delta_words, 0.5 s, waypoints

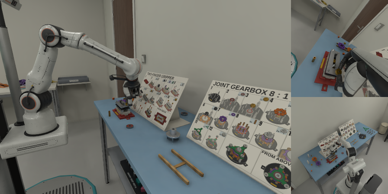R -112 315 954, 0 100 3, -19 -3 98, 7, tips 20 44 155, 27 82 156, 9 63 99, -14 59 88, -31 58 79. Base. Camera 387, 0 26 96, 100 1 0

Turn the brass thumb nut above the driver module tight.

R left 1 down 1 open 8t500495500i502506500m500500500r500500500l501500500 B500500500
